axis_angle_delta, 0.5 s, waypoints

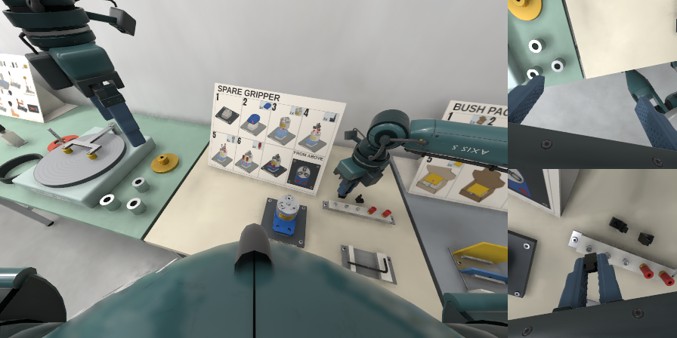R 392 -264 942, 1 0 -100, 34 -94 1, 13. L 370 239 1174, 0 2 -100, -65 -76 -1, 110. Base. Head 0 48. Camera 108 0 1346, 67 0 -74, 0 -100 0

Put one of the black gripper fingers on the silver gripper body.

right position: -4.4 12.0 2.8; rotation: 0.00 0.02 1.00 19.4; gripper: 0.0
left position: 0.0 0.0 0.0
base: 0.0 0.0 0.0
head: 0.1 0.0
